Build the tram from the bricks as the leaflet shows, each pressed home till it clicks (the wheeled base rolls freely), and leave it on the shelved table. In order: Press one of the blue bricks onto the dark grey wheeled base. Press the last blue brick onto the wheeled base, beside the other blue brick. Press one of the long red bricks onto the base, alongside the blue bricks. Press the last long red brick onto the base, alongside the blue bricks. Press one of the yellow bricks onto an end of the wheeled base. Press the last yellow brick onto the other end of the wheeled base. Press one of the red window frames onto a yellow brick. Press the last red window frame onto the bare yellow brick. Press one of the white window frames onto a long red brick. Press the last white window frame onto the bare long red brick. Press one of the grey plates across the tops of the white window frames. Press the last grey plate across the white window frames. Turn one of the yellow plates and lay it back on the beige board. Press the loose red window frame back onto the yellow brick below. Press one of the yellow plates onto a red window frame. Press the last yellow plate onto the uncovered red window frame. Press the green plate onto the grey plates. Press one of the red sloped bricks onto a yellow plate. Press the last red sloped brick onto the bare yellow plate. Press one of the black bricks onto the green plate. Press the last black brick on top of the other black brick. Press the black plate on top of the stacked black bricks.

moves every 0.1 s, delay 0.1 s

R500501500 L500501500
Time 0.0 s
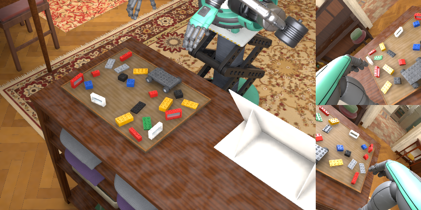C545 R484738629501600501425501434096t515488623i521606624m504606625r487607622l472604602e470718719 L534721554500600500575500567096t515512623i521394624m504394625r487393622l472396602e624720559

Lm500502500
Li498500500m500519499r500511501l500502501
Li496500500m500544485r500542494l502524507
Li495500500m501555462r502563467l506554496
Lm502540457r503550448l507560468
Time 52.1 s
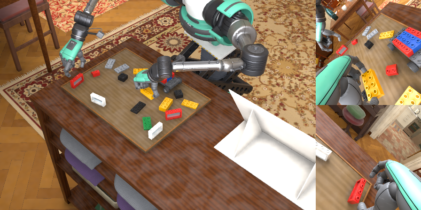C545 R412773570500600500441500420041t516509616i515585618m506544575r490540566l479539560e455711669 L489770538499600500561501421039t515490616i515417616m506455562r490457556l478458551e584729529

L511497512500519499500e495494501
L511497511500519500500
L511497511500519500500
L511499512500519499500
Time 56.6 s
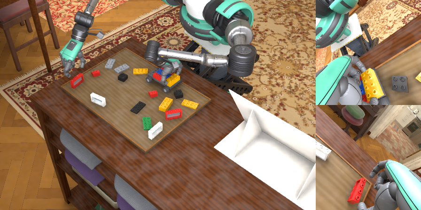C545 R412773570500600500441500419041t516509616i515585618m506544575r490540566l479539560e455711669 L513778563499600498433498426038t515490615i515418614m506455563r490457556l478458551e574730529

L500513499
L500513499
hold
hold
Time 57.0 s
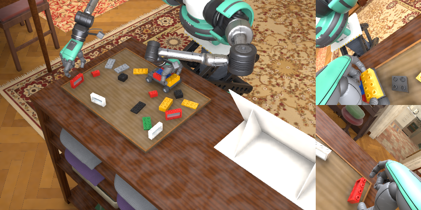C545 R412773571500600500441500419041t516509616i515585618m506544575r490540566l479539560e455711669 L513778563499600498433498426038t515490614i515419614m506455562r490457556l478458551e574729530

hold
L500507499
L500503499t502478498i502519497
L500502499t501492500i501507500
L500502499t500501501i500500501
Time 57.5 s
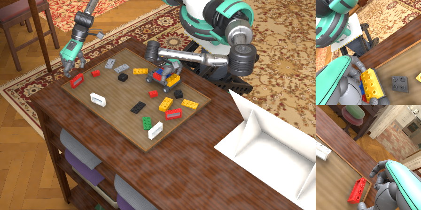C545 R412773570500600500441500419041t516509616i515585618m506544575r490540566l479539560e455711669 L513778563500600498433498426039t514490614i515418614m506455562r490457556l478458551e574729530

L500502499t500502502i500500502
L500501499t500500501i500501501
L500499500t500500502i500501502
L500496500t500501504i500499505
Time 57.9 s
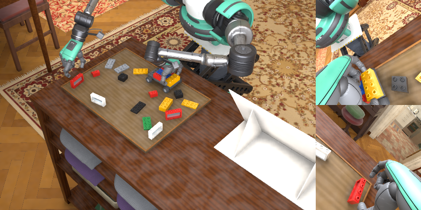C545 R412773570500600500441500419041t516509616i515585618m506544575r490540566l479539560e455711669 L513777562500600498433498426042t514493616i515416616m506455562r490457556l478458551e574729530

L500490500
L500483500t500502503i500500504
L500480498t500501501i500501501
L499481494500498500500t501497497i500500496m500501512r500503510l501503509
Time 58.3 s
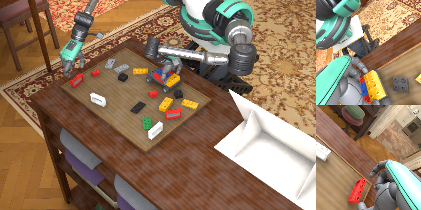C545 R412773570500600500441500419041t516509616i515585618m506544575r490540566l479539560e455711669 L513773562500600498433498426044t514494620i515415621m506455562r490457556l478458551e574728530

L496488481500495500500t501494498i500502499l501503508e501493501
L493497467501492500500t500498497i500499497l501502507e501498500
L492504458501490500500t500496500i500503500m500500502l500500502e498500500
L491510454501489500500t501492500i501508499m500500497r500499498l500499498
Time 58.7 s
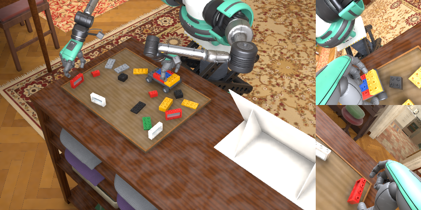C545 R412773570500600500441500419041t516509616i515585618m506544575r490540566l479539560e455711669 L511767554500600499438499421039t515490618i515416620m506457574r490460565l479461559e574726530

L491516457501490500500t500501499i500499498m500500501r500500501l500499500
L493523463500491500500i500496498m500500501r500500501l500500501
L495522476499494500500
L497518489
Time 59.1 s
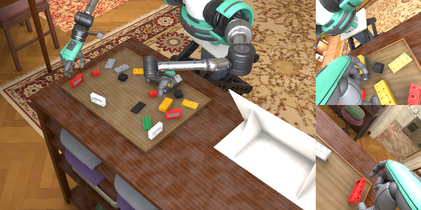C545 R412773570500600500441500419041t516509616i515585618m506544575r490540566l479539560e455711669 L507774535500600501452501412038t515490616i515416617m506457574r490460566l479461559e572730530

L499511497
hold
hold
hold
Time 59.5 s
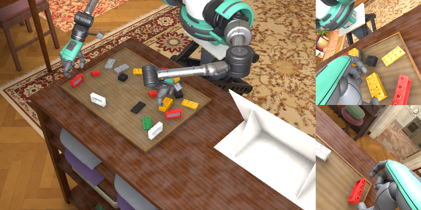C545 R412773570500600500441500419041t516509616i515585618m506544575r490540566l479539560e455711669 L506778533500600500453500412040t515491616i515415617m506457574r490460566l478461560e571731530

L501509501t500502503i500497504
L502516501t500504505i500496505
L502517501
L501514501t500499500i500504496
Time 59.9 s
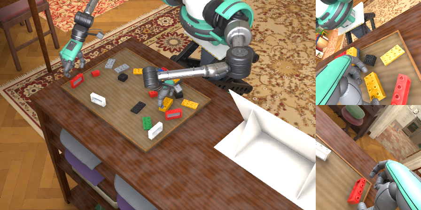C545 R412773570500600500441500419041t516509616i515585618m506544575r490540566l479539560e455711669 L506781533500600500453500412044t515493619i515412621m506457574r490460566l478461560e572732529

L500510500t500493492i500506493
L500506500t500494491i500505493
Lt500496496i500501500
Lt500497504i500506502m500500499r500500499l501500499
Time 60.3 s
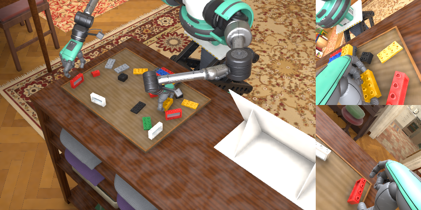C545 R412773570500600500441500419041t516509616i515585618m506544575r490540566l479539560e455711669 L506785533500600500453500412039t515490614i515415615m506457574r490460566l478461560e572733529

Lt500494505i501511502m500500497r500500497l501500497
Lt501490503i502513500
Lt501489500m500500497r500500497l501500497
Lt501488498i501511497m500500497r500500497l501500497
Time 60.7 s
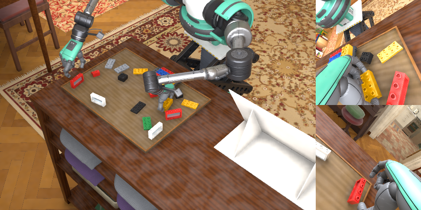C545 R412773570500600500441500419041t516509616i515585618m506544575r490540566l479539560e455711669 L507785533500600500453500412039t515491618i515417618m506457572r490460564l479461557e572733529

Lm500500497r500500497
L501499500m500500497r500500497l500500498e500495500
L501494500t500488498m500500497r500500497l500500498e502493501
L500487500
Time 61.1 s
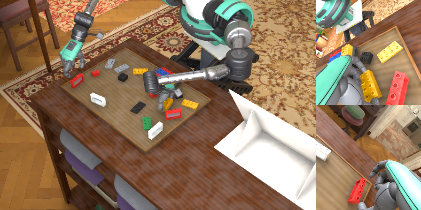C545 R412773570500600500441500419041t516509616i515585618m506544575r490540566l479539560e455711669 L507785533500600500453500412039t516491618i515417616m506457568r490460560l479461554e572733529

L500481502500500501500m500500497r500499498l500499498
L498476510500501501500
L495471518500503500500
L492472531500505500500m500499498r499499499l500499499e492487502
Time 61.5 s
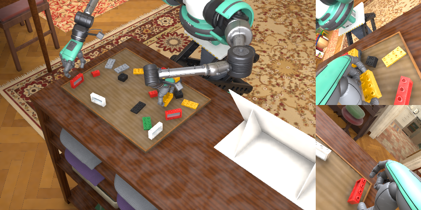C545 R412773570500600500441500419041t516509616i515585618m506544575r490540566l479539560e455711669 L506776535499600500452499412039t515491617i515417616m506457564r490460558l479460552e572730530

L490477541500507500500e488487503
L489486546500508499500e485490504
L488493548501509500500m500499500r500498499l500499500e482490505
L489500549501509500500
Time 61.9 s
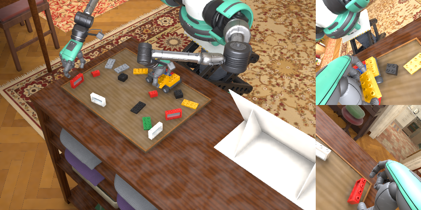C545 R412773570500600500441500419041t516509616i515585618m506544575r490540566l479539560e455711669 L502766551499600499444499417039t515491617i515417616m506456563r490459557l478459551e568726531

L489502547500508500500
L489503543500507500500
L491504537501507500500e480495507
L495507524
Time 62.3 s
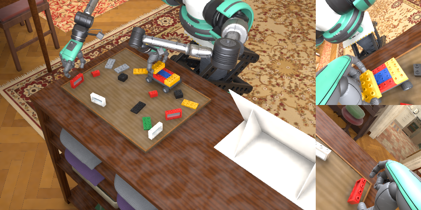C545 R412773570500600500441500419041t516509616i515585618m506544575r490540566l479539560e455711669 L498766571500600499434499425040t515491617i515417616m506455563r490457556l478458551e558724534

L498509510
L500507502500500501500
hold
hold
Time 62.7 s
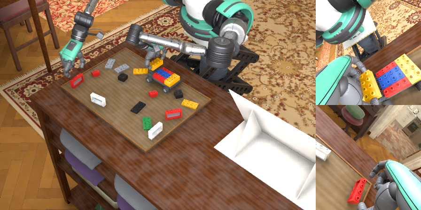C545 R412773570500600500441500419041t516509616i515585618m506544575r490540566l479539560e455711669 L497769578499600500431499428040t515491617i515417616m506455563r490457556l478458551e555724535

hold
L499506500502500500500
L499511500
L500515499502500500500
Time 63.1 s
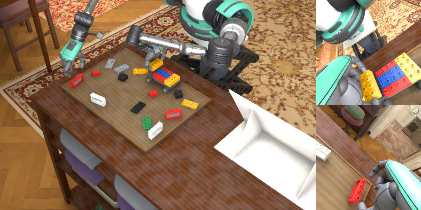C545 R412773570500600500441500419041t516509616i515585618m506544575r490540566l479539560e455711669 L497770578499600501431500428040t515491617i515417616m506455563r490457556l478458551e555725535

L500516500
L501512500
L501507499
L501505499
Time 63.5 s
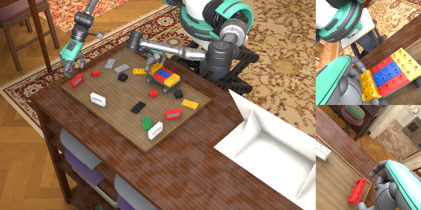C545 R412773570500600500441500419041t516509616i515585618m506544575r490540566l479539560e455711669 L497776578499600503431501428040t515491617i515417616m506455563r490457556l478458551e555728534

L501505500
hold
hold
L500503500t501485499i502513498
L500504500t502475496i503522494m500500501r500500501
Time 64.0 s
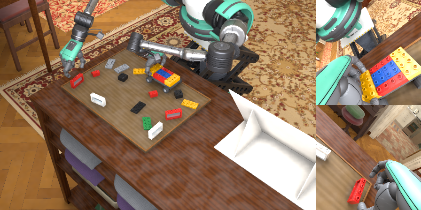C545 R412773570500600500441500419041t516509616i515585618m506544575r490540566l479539560e455711669 L497777578499600503431501428040t515491617i515418616m506455563r490457556l478458551e555728534

L500507500t503470494i504527492
L500510500t503470493i504527491r499500500
L500511500m500500499r500500499e498498501
L501513500i503526492
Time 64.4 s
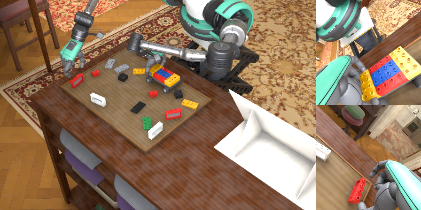C545 R412773570500600500441500419041t516509616i515585618m506544575r490540566l479539560e455711669 L497777578499600503431501428039t515490616i516418615m506455564r490457557l478458551e555729534

L500513500
L501513499
L501513499
L500513499
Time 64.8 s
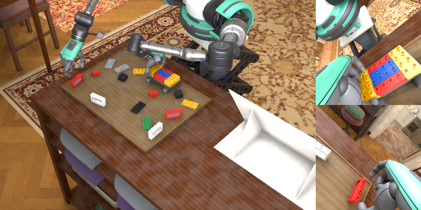C545 R412773570500600500441500419041t516509616i515585618m506544575r490540566l479539560e455711669 L497778578498600503431501428039t515490615i515419614m506455563r490457556l478458551e555728534

hold
L500513499
hold
hold
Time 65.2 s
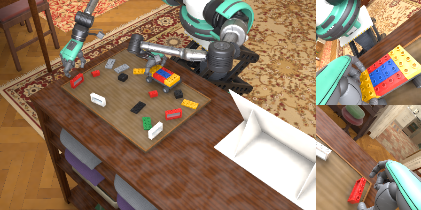C545 R412773571500600500441500419041t516509616i515585618m506544575r490540566l479539560e455711669 L497779578498600503431501428039t515491614i515419614m506455563r490457556l478458551e555728534

R500505497t500497505i500503505 L500507499t502475498i503521497
R501510495500499499500 L500502499t501483500i502514499
R501514496 L500502499t501494500i501505500
R500514499 L500502500t500501500i500501500
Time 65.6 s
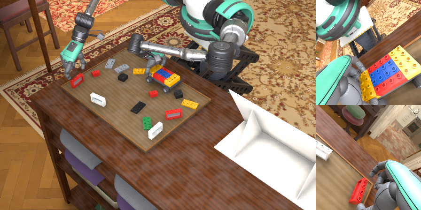C545 R412775570500600500441500419045t516506620i515588622m506544575r490540566l479539560e454712668 L497778578499600503431501428039t514490615i515418615m506455563r490457556l478458551e555728534

R500514500 Lt500502502i500500502
R500512500t500501498i500497496 L500501500t500500501i500502501
R500509500t500505492i500495493 L500499500t500500502i500501502
Rt500505491i500496492 L500496500t500501504i500499505
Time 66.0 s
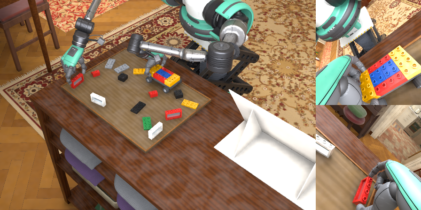C545 R412780569500600500441500419044t516506621i515587622m506544575r490540566l479539560e454714667 L497778578499600503431501428042t514493616i514416616m506455563r490457556l478458551e555728534

Ri500498496 L500492501
Rt499503503i500496502m500500499r500500499l500500499 L500487501t500502503
R501502500t500506505i501491503m500500497r500500497l500500497 L500484500t500500501i500499500m500501504r500501502l501502502
Rt500510504i501487502l501500497 L501483500t500499499m500501506r500503503l501502503
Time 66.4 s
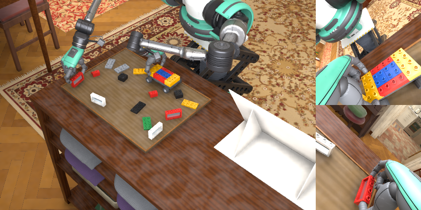C545 R412781569500600500441500419040t515509615i515585617m506544574r490540566l479539559e454715667 L497773578499600503431501428045t514495620i514415621m506455563r490457556l478458551e555727534

Rt501511501m500500497r500500497 L500490500m500500506r500502506l501502504e500490502
Rt501512497i501489497m500500497r500500497l501501497 L500497500i501499500m500500506r500501504l500501505e499492502
Rt501513497m500500497r500500497 Lm500501505e499497501
Rt500512497m500500497r500500497l500500498 Lt501500500m500501504r500500502l500500503
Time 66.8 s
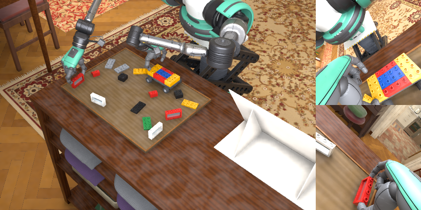C545 R413781569500600500441500419039t516509618i515583618m506544570r490540562l479539556e454715667 L497769578499600503431501428044t514493619i514414620m506456570r490460562l479461556e555724535

R500501500m500500497r500500497l500500498 Lr500500502
R500498500 L502498497500500501500m500500501r500500502l500500502
R501495501t500510499m500500497r500501498l500501498 L504495493500498503500m500500501r500500502
R503491501 L509494482500495506500r500500502
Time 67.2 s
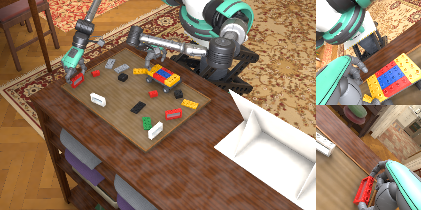C545 R412781569500600500441500419039t515510616i515584617m506544567r491540559l479540553e454715667 L497769577499600503431501428043t515493619i515414620m506457574r490460564l478461559e556724534

R507487501 L513494471500492510500l501500500
R520484503500501501500t501512499m500501498r499501499l500501499 L516495465501491512500
R534483505500502501500 L517498464501491513500
R544486507500502500500e504481514 L517500466501491512500e544507498
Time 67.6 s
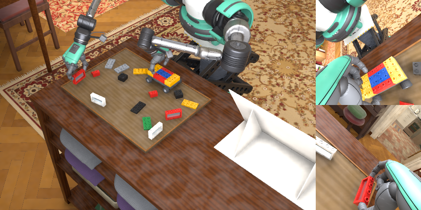C545 R418775570499600500441500420039t515510616i515583617m506544564r490541557l478541552e456707671 L502766564482598503441492420043t515493619i515414620m506457574r490460566l479461560e576727530

R547489507500502500500r500501499e505482513 L514501471501492510500e537505499
R548492507500502500500e510479508 L508505482501495506500e523504501
R548494507501503500500e513477505 L503508492500498503500
R548495507 L501505497
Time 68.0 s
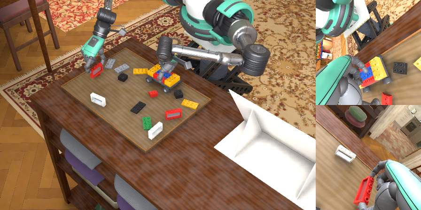C545 R436770572499600499438499421039t515510616i515583617m506545563r490542557l478541551e458701675 L506766554470595502450486414043t515493619i515414620m506457574r490460566l479461560e586729530

R549494508501502500500e507489503 L500502500500500500500
R550495508500502500500e507491501 L500502501
R548495507500502500500e512486499
R548495506500502500500e514485495
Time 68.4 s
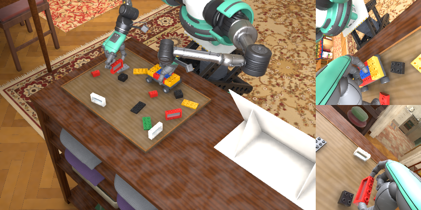C545 R460766575498600499435498424039t515510616i515583617m506545563r490542556l478541551e464693675 L506767553469595502451486414043t515493619i515414620m506457574r490460566l479461560e587729530

R549497507501502499500e508494493
R549497507501502499500e508495492
R547498507501503500500e508497489
R544498506e503503487
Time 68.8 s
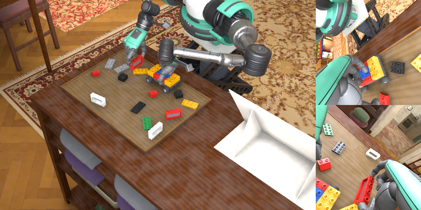C545 R479764578498600500433499426039t515510616i515583617m506545563r490542556l478541551e467691673 L506767553469595502451486414043t515493619i515414620m506457574r490460566l479461560e587729530

R538500506500501500500e498509487
R523504504500501500500e498507490
R509508501e500503495
R503506500
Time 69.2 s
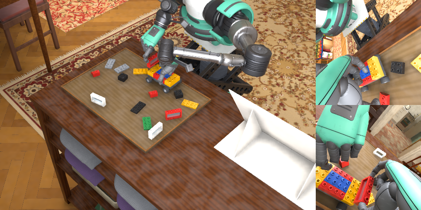C545 R494764580497600500431498428039t515510616i515583617m506545563r490542556l478541551e467693667 L506767553469595502450486414043t515493619i515414620m506457574r490460566l479461560e587729530

hold
hold
hold
R499503498501500500500 L501504500
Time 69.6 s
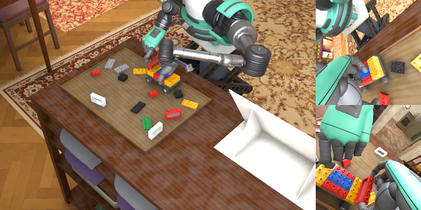C545 R495765580497600500431498428039t515510616i515583617m506545563r490542556l478541551e467693666 L506767553469595502451486414043t515493619i515414620m506457574r490460566l479461560e587729530

R498504495502500500500 L501507500500499500500
R498505496502500500500 L501506500
R499504499t502511499r500501499
R500505501
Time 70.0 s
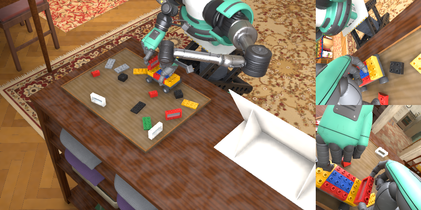C545 R494766578497600502431500428039t515510616i515583617m506545563r490542556l478541551e468694665 L506769553469595502451486414043t515493619i515414620m506457574r490460566l479461560e587730530

R501506501
hold
hold
hold
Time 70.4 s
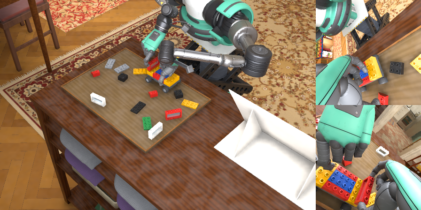C545 R494768579497600502431500428039t516510616i515583617m506545563r490543556l478541551e467695664 L506769553469595502451486414043t515493619i515414620m506457574r490460566l479461560e587730530

hold
R500502500t501515498i501486498 L499504501
R500503500t502524496i503477495m500500501r500500501 L499508501
R500506500t503529493i504472492 L499510501500501500500
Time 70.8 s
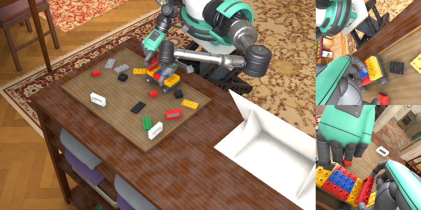C545 R494768579497600502431500428039t516510616i515583617m506545563r490543556l478541551e467695664 L506770553469595502451486414043t515493619i515414620m506457574r490460566l479461560e587731530

R500510500t503529493m500501500 L500509500
R499511500m500500499r499500499
R499512500 L500507499
R499512500 Li501498501
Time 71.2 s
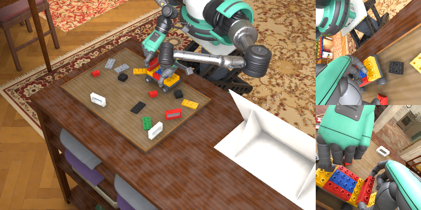C545 R494769579497600502431499428038t516511615i516582616m506545563r490543556l478541551e467695663 L506771554469595503451486414042t515493619i514415620m506457574r490460566l479461560e587731529

R499512500501500500500 Li502497501
Li502496501
Li502495501
Rt502528495r500501500 Li501494501
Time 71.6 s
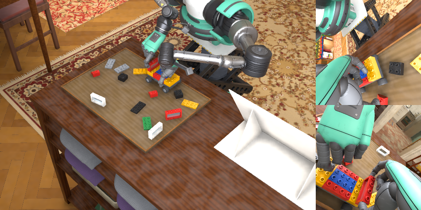C545 R494769579497600501431499428038t516511615i516582616m506545563r489543556l478541551e467695663 L506771554469595503450487414042t515493619i515416620m506457574r490460566l479461560e587731529

hold
Li501494501
Li501493501
hold
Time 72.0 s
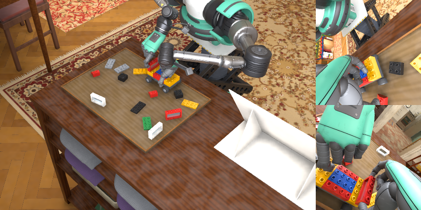C545 R494770579497600501431499428038t515510614i516582616m506545563r490543556l478541551e467696663 L506771554469595503450487414042t515493619i515416619m506457574r490460566l479461560e587731529

R499511501 Li501492502
R498511502
R498511502
R498511502 Li502492501
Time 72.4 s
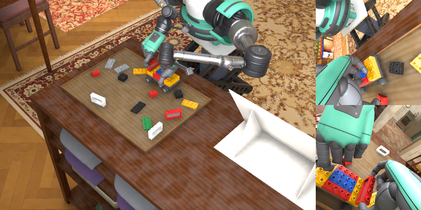C545 R494770579497600501431499428038t515510614i516582615m506545563r490543556l478541551e467696664 L506771554469595503451487414042t515493619i515415620m506457574r490460566l479461560e587731529

Li502491501
hold
hold
Li502491500
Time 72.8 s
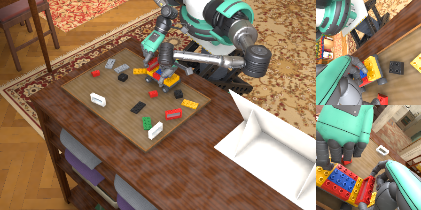C545 R494770579497600501431499428038t515510614i516582616m506545563r490543556l478541551e467696664 L506771554469595503451487414043t515493619i514415621m506457574r490460566l479461560e587731529

R499511501 Li502490500
hold
R499511501 Li503490500
hold
L499506499i502496500
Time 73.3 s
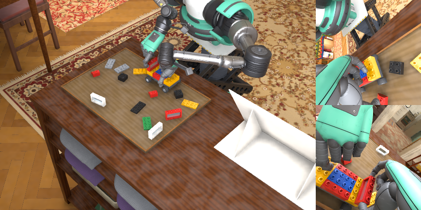C545 R493770579497600501431499428038t515510614i516582615m506545563r490543556l478541551e466696664 L506772554469595503451487414046t515493619i516409620m506457574r490460566l479461560e587731529

Li500501500
hold
R499510501 Li500503500
R499506501 L499499499i500503501
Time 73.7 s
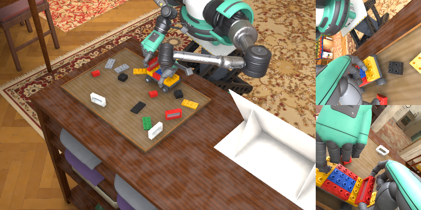C545 R493770579497600501431499428038t515510614i516582615m506545563r490543556l478541551e466696664 L506772554469595503450486414045t515493619i516409620m506457574r490460566l479461560e587731529

R500503501t502522498i502480496 L499493498i500504501
R500502500t500507500i500493500 L499489498500499500500
R500501500t500499500i500500501 L500489497500498499500t500498497i500504496
Rt500499502i500501503 L502493489502493497500t500492489i500509488
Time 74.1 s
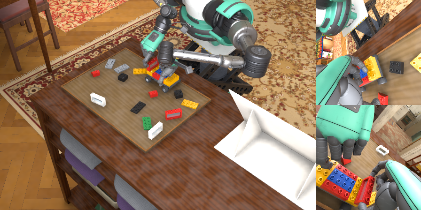C545 R493769579497600502431499428039t515509615i516582616m506545563r490543556l478541551e466696665 L506769553469595502451486414044t515493619i515412621m506457574r490460566l479461560e587731529

R500501501t500501501i500500501 L503498480503488495500t501488488i501512488
R500499500t500500502i500500502 L504502475504485494500t501489491i501511492
R500496500t500499503i501501504 L505503473504484493500t501491496i501509497
R500490500t500500504i501501505e503493505 L505504473503484493500t501491499e502498501
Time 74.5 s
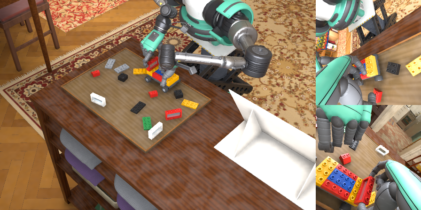C545 R493769580497600502431500428042t515508617i515584618m506545563r490543556l478541551e466695665 L507767546475597502464493407025t516481608i516425608m506457574r490460566l479461560e588731530

R500484500t500499503e504491506 L505505473503483493500t501493500i501505500e501497501
R498480499i499500500m500499504r500498503l500499502 L505506473502483493500t500499500i500501500
R493481495500499500500t500501498i499500495m500499512r500497510l501498508 L505508472502483493500t500498498i501508497m500500498r500500498l500500498
R480488486500498500500t500508490i499494487l501498508 L504509472501483493500t500501500i500502500m500499500r500500501l500500501
